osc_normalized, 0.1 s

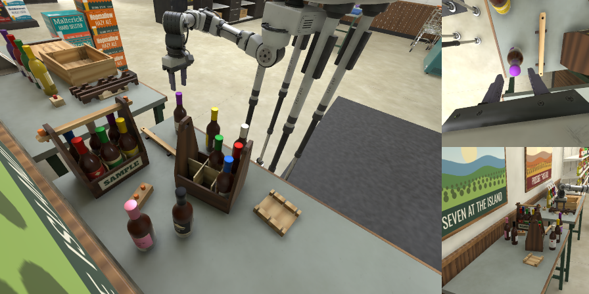R 663 -68 268, 0 0 -100, 92 40 0, 52. Base. Camera 954 661 667, -43 -58 -69, -84 53 9

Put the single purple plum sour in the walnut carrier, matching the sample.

[0.000, -0.013, -0.057, 0.000, 0.000, -0.007, 0.06, 0.000, 0.000, 0.000]
